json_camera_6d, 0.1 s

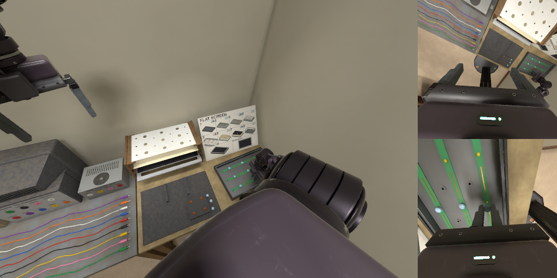R 273 229 832, 0 68 73, 35 69 -64, 14. L -331 -37 310, 0 68 73, 73 -50 46, 110. Base. Head -43 47. Camera 806, 0 -68 -73
{"right": {"position": [0.273, 0.229, 0.832], "rotation": [0.937, -0.255, 0.238, 0.349, 0.686, -0.639], "gripper": 0.014}, "left": {"position": [-0.331, -0.037, 0.310], "rotation": [-0.680, -0.537, 0.499, 0.733, -0.497, 0.464], "gripper": 0.110}, "base": [0.000, 0.000, 0.000], "head": [-0.748, 0.821]}

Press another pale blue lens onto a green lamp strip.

{"right": {"position": [0.278, 0.235, 0.841], "rotation": [0.937, -0.255, 0.238, 0.349, 0.686, -0.639], "gripper": 0.000}, "left": {"position": [-0.331, -0.037, 0.309], "rotation": [-0.680, -0.537, 0.499, 0.733, -0.498, 0.463], "gripper": 0.110}, "base": [0.000, 0.000, 0.000], "head": [-0.746, 0.821]}
